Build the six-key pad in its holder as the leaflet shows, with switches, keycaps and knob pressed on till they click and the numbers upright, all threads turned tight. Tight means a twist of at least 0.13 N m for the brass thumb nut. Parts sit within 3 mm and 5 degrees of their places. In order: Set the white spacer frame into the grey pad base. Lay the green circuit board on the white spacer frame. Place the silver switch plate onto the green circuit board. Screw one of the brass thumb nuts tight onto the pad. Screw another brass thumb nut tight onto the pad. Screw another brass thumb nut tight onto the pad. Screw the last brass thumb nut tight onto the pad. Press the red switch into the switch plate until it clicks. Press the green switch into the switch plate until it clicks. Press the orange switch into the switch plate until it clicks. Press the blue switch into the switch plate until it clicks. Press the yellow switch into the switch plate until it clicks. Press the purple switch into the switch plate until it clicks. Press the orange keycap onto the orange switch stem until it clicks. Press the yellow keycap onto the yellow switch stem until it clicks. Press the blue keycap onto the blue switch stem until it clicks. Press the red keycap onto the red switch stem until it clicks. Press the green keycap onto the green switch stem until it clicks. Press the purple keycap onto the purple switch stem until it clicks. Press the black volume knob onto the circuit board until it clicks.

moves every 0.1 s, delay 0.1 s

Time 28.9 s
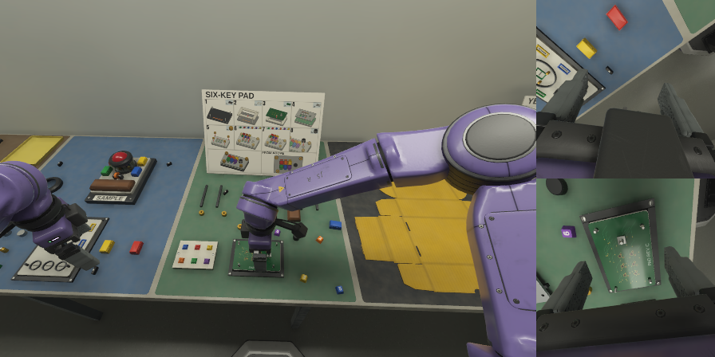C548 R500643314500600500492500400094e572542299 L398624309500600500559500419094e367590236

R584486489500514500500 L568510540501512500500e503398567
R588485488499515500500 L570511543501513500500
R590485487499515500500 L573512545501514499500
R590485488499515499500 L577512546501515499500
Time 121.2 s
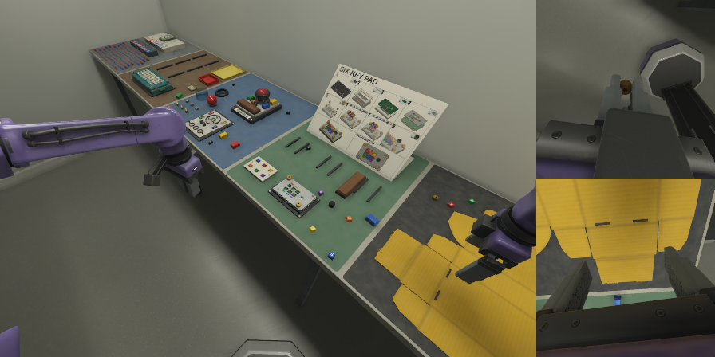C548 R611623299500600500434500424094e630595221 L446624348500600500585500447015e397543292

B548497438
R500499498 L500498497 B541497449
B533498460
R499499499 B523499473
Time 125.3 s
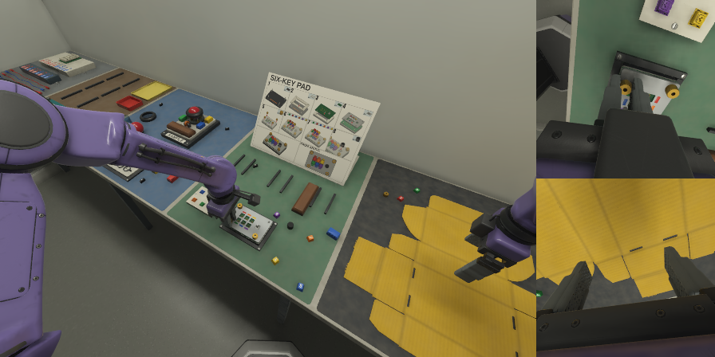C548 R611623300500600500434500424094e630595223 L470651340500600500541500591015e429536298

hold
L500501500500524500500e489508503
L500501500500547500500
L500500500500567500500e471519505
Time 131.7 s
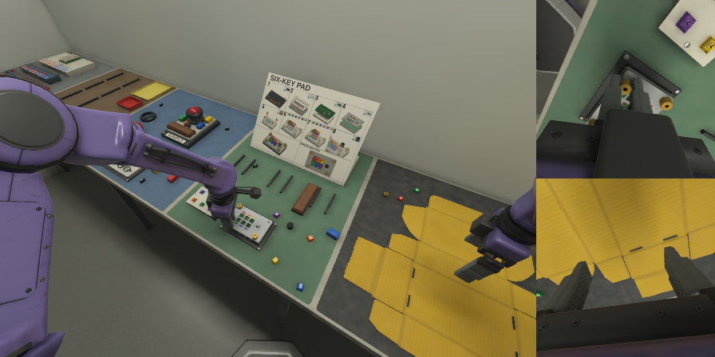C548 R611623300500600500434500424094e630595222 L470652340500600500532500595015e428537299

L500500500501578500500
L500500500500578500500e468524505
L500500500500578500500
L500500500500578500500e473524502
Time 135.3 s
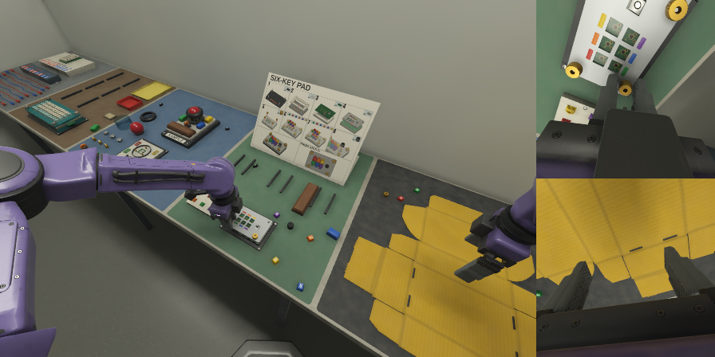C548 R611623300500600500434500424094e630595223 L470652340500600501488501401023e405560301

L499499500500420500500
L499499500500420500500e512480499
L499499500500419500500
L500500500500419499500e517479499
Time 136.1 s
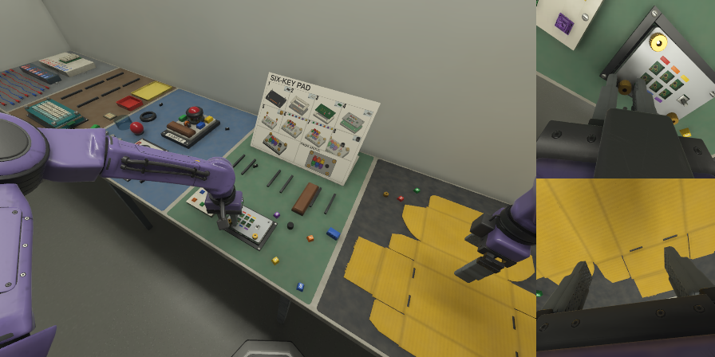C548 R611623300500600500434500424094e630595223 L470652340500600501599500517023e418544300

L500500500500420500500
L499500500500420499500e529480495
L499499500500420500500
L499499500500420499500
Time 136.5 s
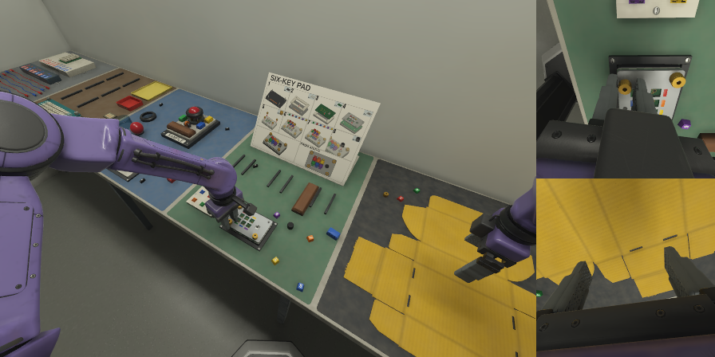C548 R611623300500600500434500424094e630595222 L470652340500600500559500581023e425539299

L500499500500424500500e543480491
L500500501500444500500
L500500501500468500500
hold
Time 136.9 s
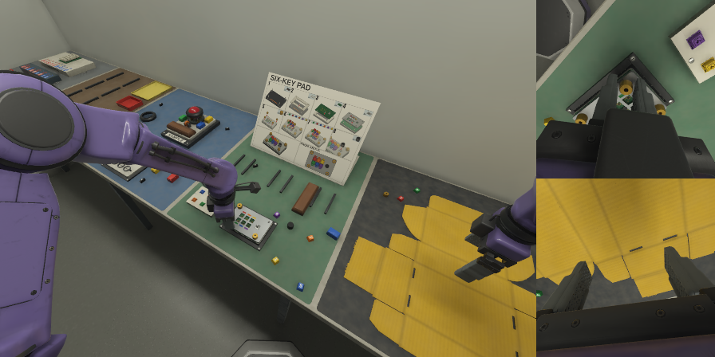C548 R611623300500600500434500424094e630595223 L470652340500600500482500598023e437533297

hold
hold
hold
L500500500500524500488
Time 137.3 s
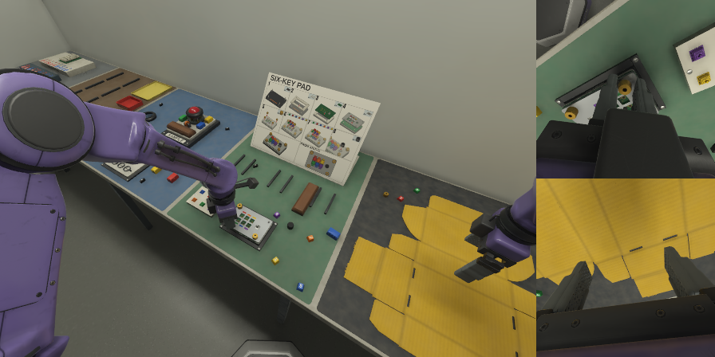C548 R611623300500600500434500424094e630595222 L470652340500600500470500596023e439532297

L500500500500548500500
L500500500500568500500
L500500500500576500500e468514506
L500500500501578500494
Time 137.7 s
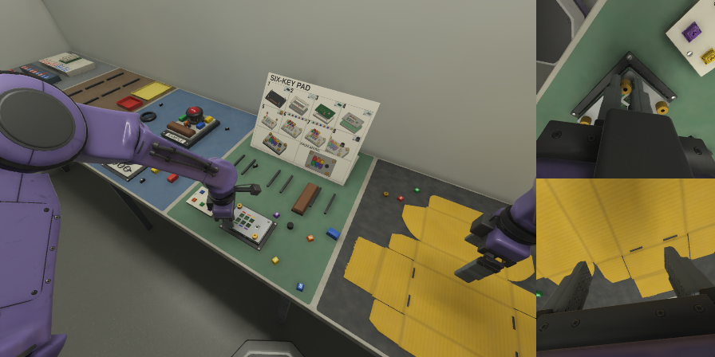C548 R611623300500600500434500424094e630595223 L470652340500600500509500600015e434534298

L500500500501579500500e465520506
L500500500500579500500
L500500500500579500500e467524505
L500500500500579500500
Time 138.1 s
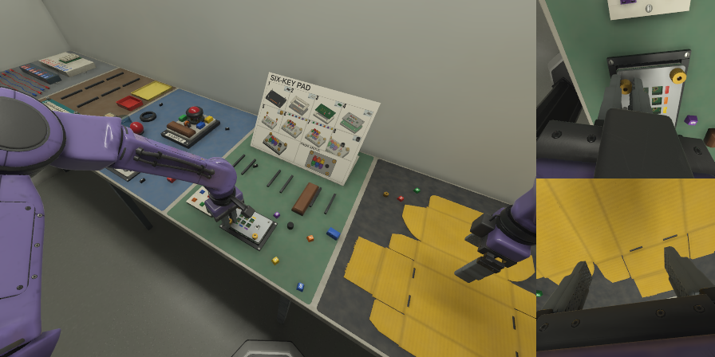C548 R611623300500600500434500424094e630595222 L470652340500600500587500549015e422541300

L500500500500579500500e471525503
L500500500500579500500
L500500500500578500500e477525502
L500500500500579500500
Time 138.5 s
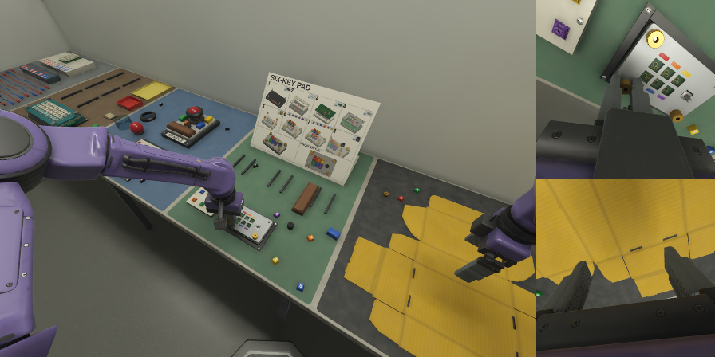C548 R611623300500600500434500424094e630595222 L470652340500600500594500466015e414548301

L500500500500579500500e481523500
L500500500500579500500
L500500500500579500500e483522499
L500500500500579500500
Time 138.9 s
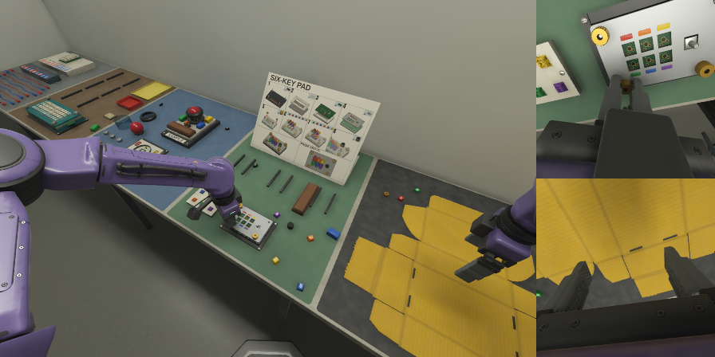C548 R611623300500600500434500424094e630595222 L470652340500600500535500406015e408555301

L500500500500579500500e487521499
L501500500501579500500
L501500500501579500500e490521499
L501500499501579500500
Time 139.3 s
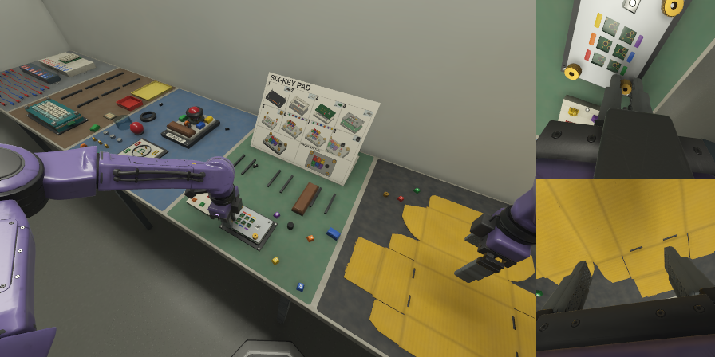C548 R611623300500600500434500424094e630595222 L470652340500600500462500408015e405560300

L500500499500579500500
L500500499500579500500e492517498
L500500499500579500500
L500500499500579500500e493518498
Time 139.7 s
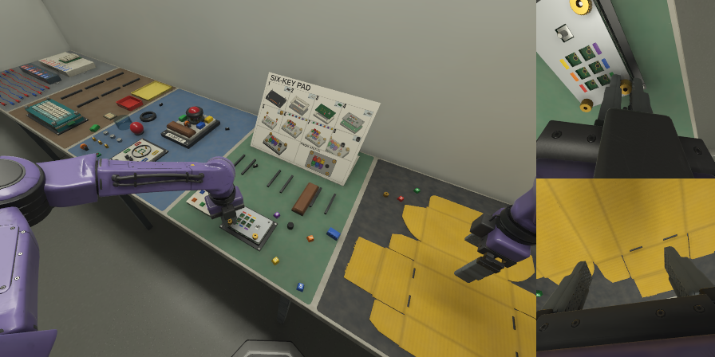C548 R611623300500600500434500424094e630595222 L470652340500600500402500479015e402567300

L500500499500576500500
L500500500500556500500
L500500500500528500510
L500500500500489500508e500500500
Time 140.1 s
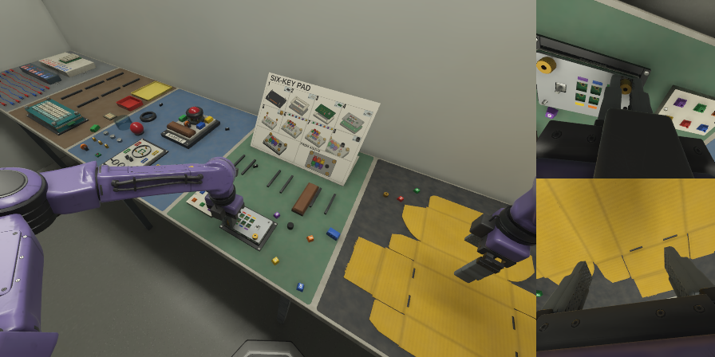C548 R611624300500600500434500424094e630595222 L470653340500600500412500547015e401570299

L500500500500456500500
L500500500500434500500e503490501
L500500500500425500500
L500500499500421500500
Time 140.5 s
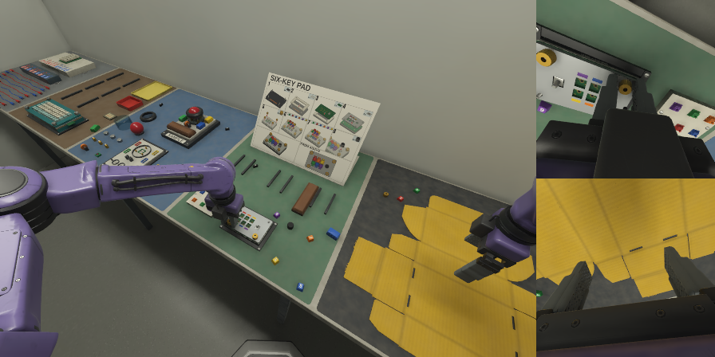C548 R611624300500600500434500424094e630595222 L470653340500600500401500511023e402568300

L500499499500420500500e506482501
L500499500500420500500
L500499500500420499500e507484501
L500500500500420499500
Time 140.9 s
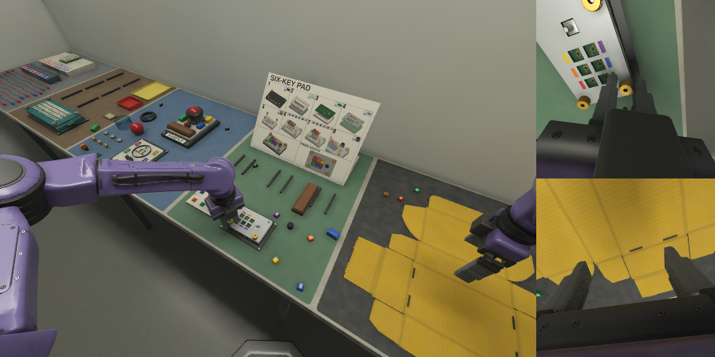C548 R611623300500600500434500424094e630595223 L470653340500600500420500440023e403564300

L500500500500420500500e509483501
L499500500499420500500
L500500500499420500500
L500499501500419500500e514479500
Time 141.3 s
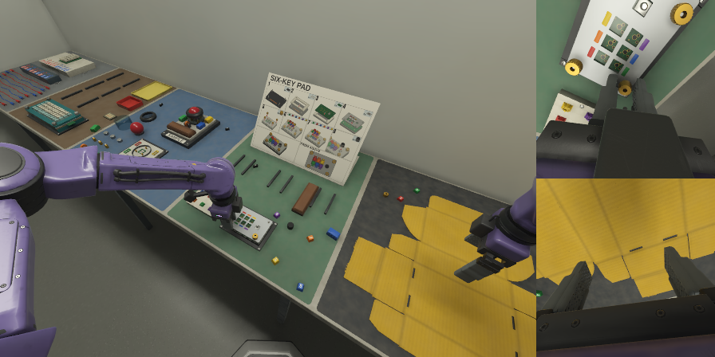C548 R611624300500600500434500424094e630595223 L470653340500600500506500400023e408556301

L500499500500419500500
L500499500500420500500e516479499
L499500500500420499500
L500500500500420499500e520478499
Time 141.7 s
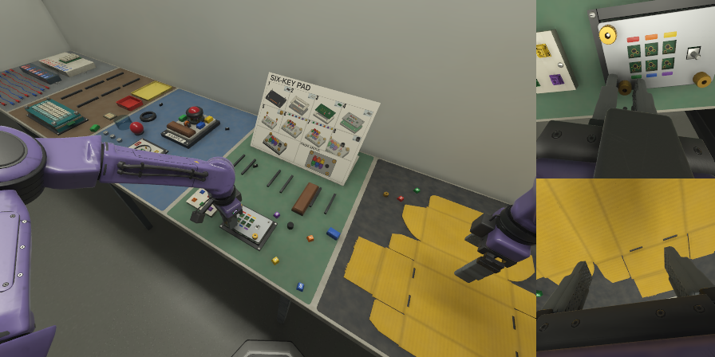C548 R611623300500600500434500424094e630595223 L470652340500600500580500441023e413549301

L500500500500420499500
L500500500499420500500e524478498
L499500500499420500500
L499499500500420500500e529479496
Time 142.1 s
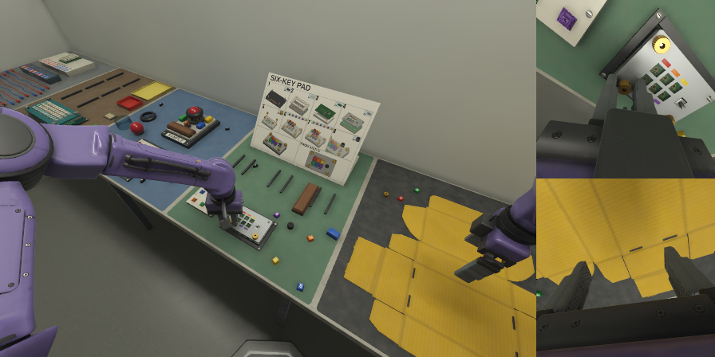C548 R611623300500600500434500424094e630595223 L470653340500600500599500513023e418544300

L499499500500420500500
L500499500500420500500
L500500500500420500500e534482493
L500500501500420500500
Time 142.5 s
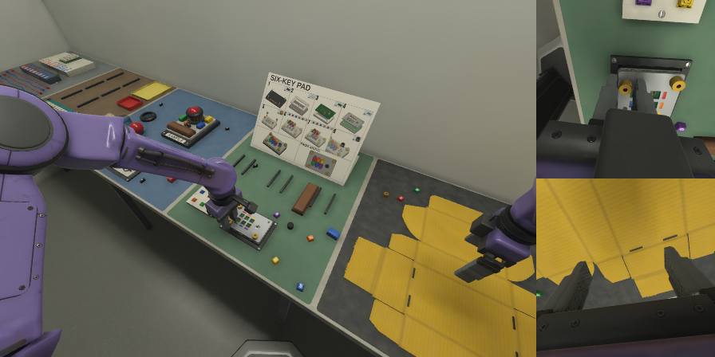C548 R611623300500600500434500424094e630595223 L470652340500600500544500590023e431535298

L500500501500424500500e543484490
L499500501500444500500
L500499501501468500500
hold
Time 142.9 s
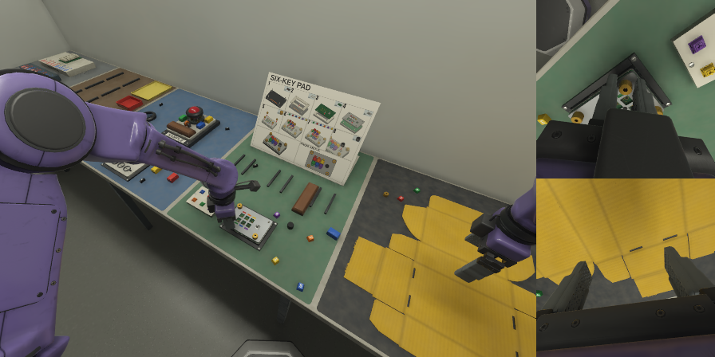C548 R611623300500600500434500424094e630595223 L470652340500600500470500595023e442531296

hold
L499500500500499500500
hold
L500500500500504500488
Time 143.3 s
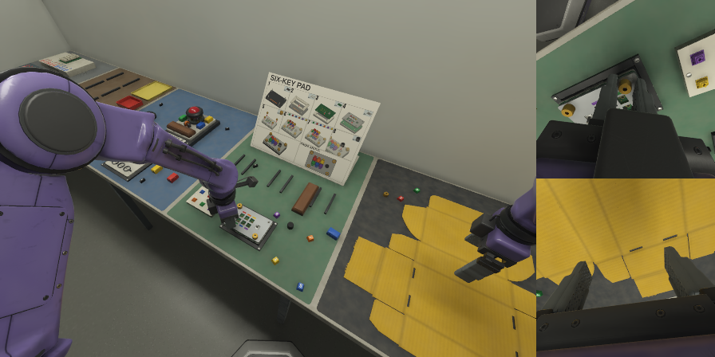C548 R611623300500600500434500424094e630595223 L470652340500600501464500593023e443531296

L500500500500524500500
L500500499500547500500
L500500499500566500500
L500500499500575500500e466512508
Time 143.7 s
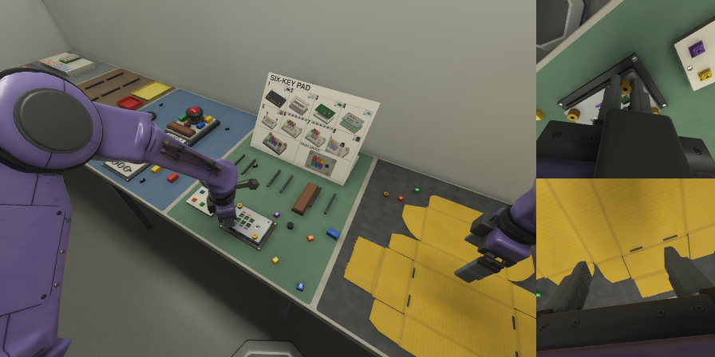C548 R611623300500600500434500424094e630595223 L470652340500600501492499600015e439532296

L500500500500578500494
L500500500500578500500e462519508
L500500500500578500500
L500500500500578500500e465522506
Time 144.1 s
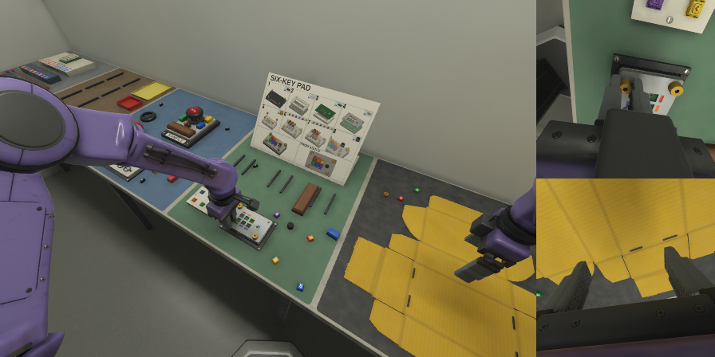C548 R611623300500600500434500424094e630595222 L470652340500600500569500572015e428537299

L500500500500579500500
L500500501500579500500e469524504
L500500500500579500500
L500500500500578500500e474526503
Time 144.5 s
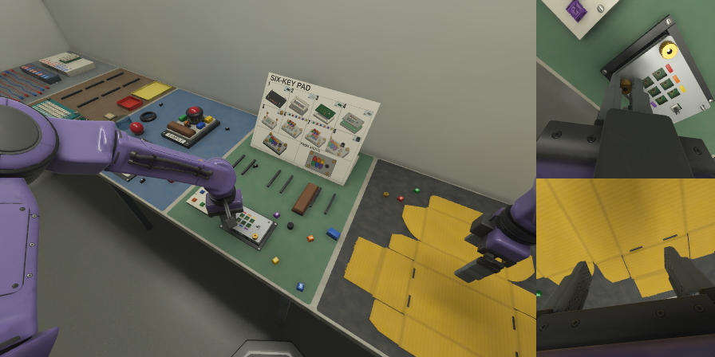C548 R611623300500600500434500424094e630595222 L470652340500600500600500494015e418544300

L500500500500578500500
L500500500500578500500e477525501
L500500500500579500500
L500500500500579500500
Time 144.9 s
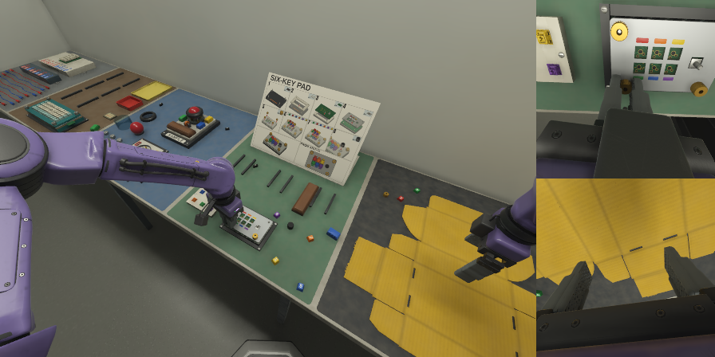C548 R611623300500600500434500424094e630595222 L470652340500600500561500421015e411552301

L500500500500579500500e485522500
L500500500500579500500
L500500500500579500500e486523499
L501500500501579500500
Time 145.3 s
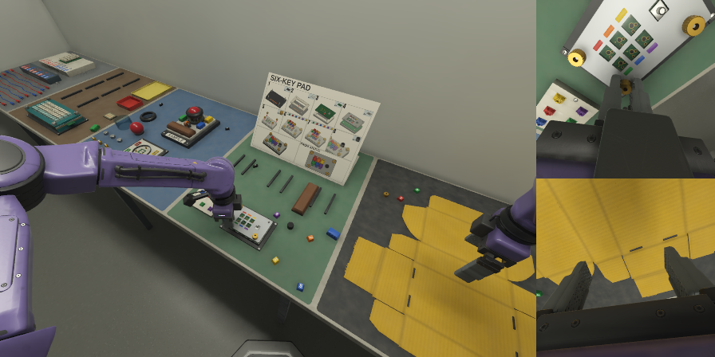C548 R611623300500600500434500424094e630595222 L470652340500600500480500402015e406558301

L500500500501579500500
L500500500501579500500e492517499
L500500500500579500500
L500500499500579500500e493519499
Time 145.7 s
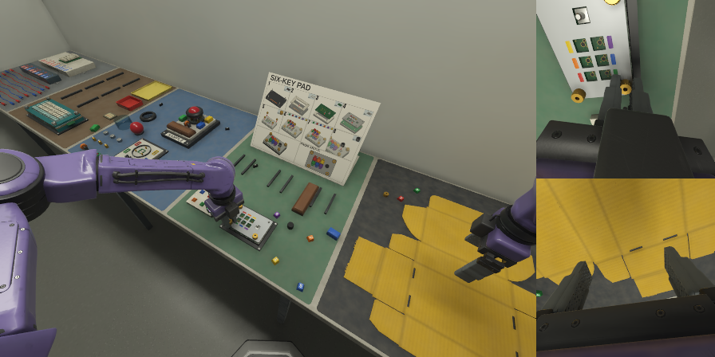C548 R611623300500600500434500424094e630595222 L470652340500600500413500451015e404563300

L500500499500579500500
L500500499500575500500e493518498
L500500500500555500500
L500500500500528500510
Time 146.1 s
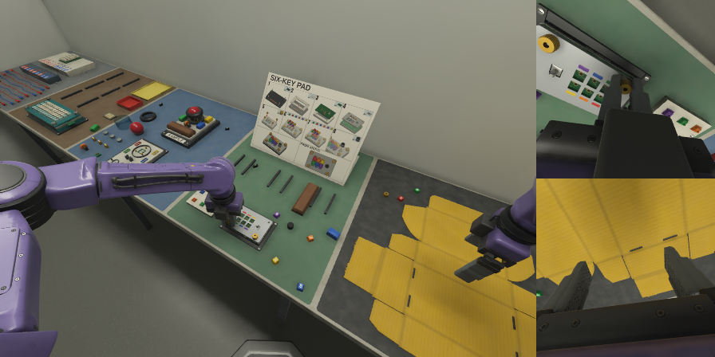C548 R611623300500600500434500424094e630595222 L470652340500600500405500533015e401569300

L500500500500489500508
L500500500500457500500e503492501
L500500500500436500500
L500500500500427500500
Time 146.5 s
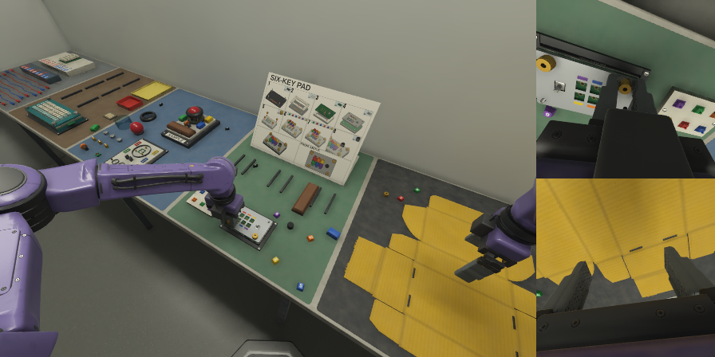C548 R611623300500600500434500424094e630595223 L470652340500600500405500531023e402568300

L500500500500424500500e506483501
L500500500500422500500
L500500499500422500500e507485501
L500500500500422500500
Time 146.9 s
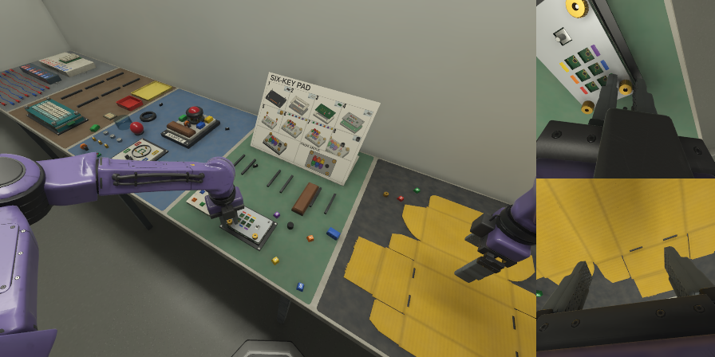C548 R611623300500600500434500424094e630595223 L470653340500600500417500444023e405562301

L500499500500422500500e509484501
L500499500500422499500
L500500500500422499500
L499500500500422499500e513480500
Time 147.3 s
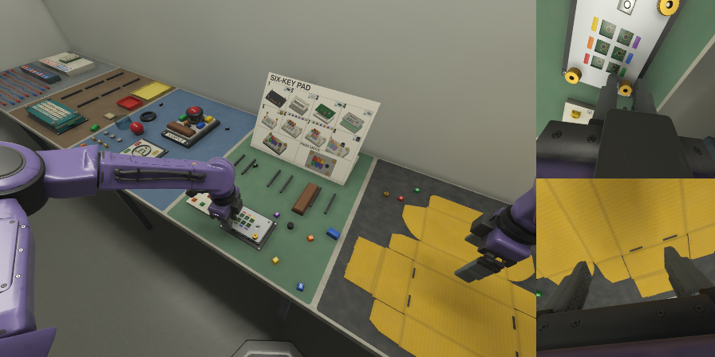C548 R611623300500600500434500424094e630595223 L470652340500600501488501401023e408556301

L499500500499422500500
L500499500499422500500e516480500
L500499500499422500500
L500500500500422500500e519479499
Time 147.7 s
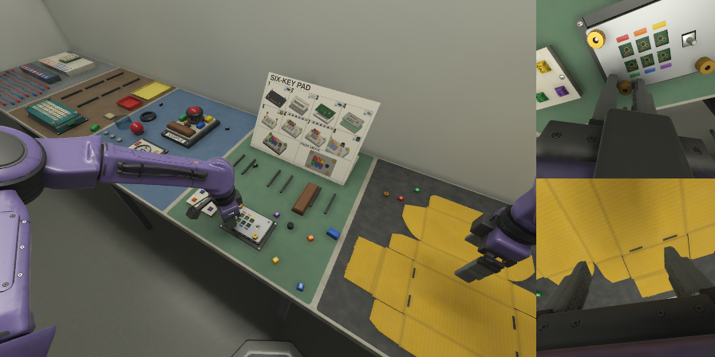C548 R611623300500600500434500424094e630595223 L470653340500600500567500425023e413549301

L500500500500422500500
L499500500500422500500
L499499500500422500500e526478497
L499499500500422500500
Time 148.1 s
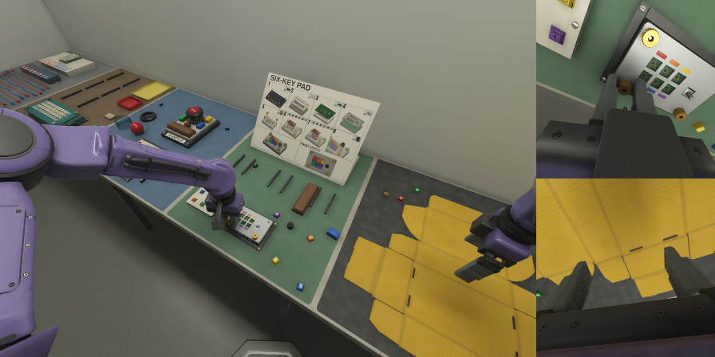C548 R611623300500600500434500424094e630595223 L470653340500600500600500501023e421542300

L500499500500422499500
L500500500500423499500e531481495
L500500501500423500500
L500500501500422500500e532485493
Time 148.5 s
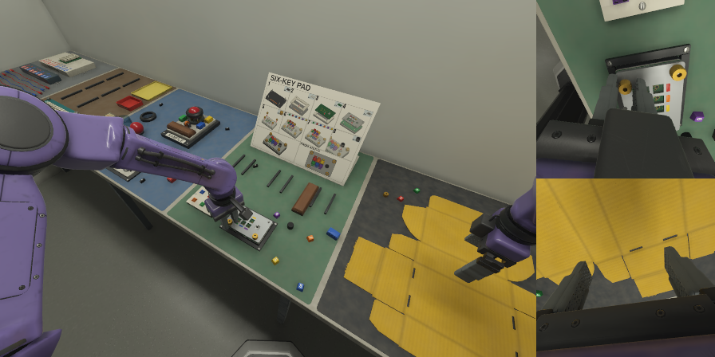C548 R611623300500600500434500424094e630595223 L470653340500600500565499576023e430536299

L500500501500422500500
L500499500500426500500
L499499500500446500500
L499499500500469500500
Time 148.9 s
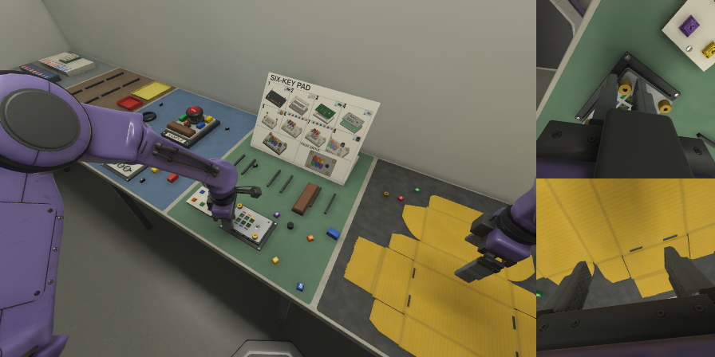C548 R611623300500600500434500424094e630595223 L470652340500600500488500599023e441532296

hold
hold
hold
hold
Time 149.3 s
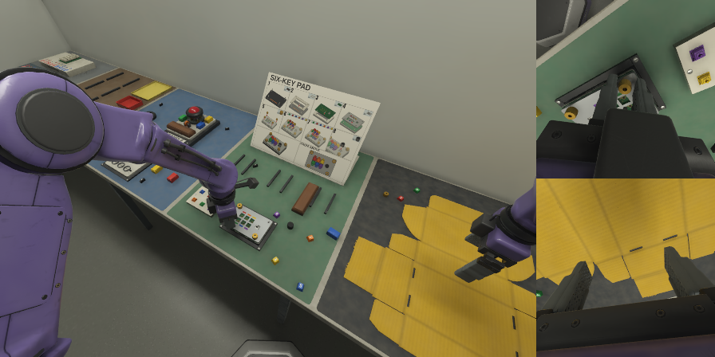C548 R611623300500600500434500424094e630595223 L470652340500600500470500595023e442531296

L500500500500524500486e487504504
L500500500500548500500
L500501500500567500500e467511508
L500501500500574500500
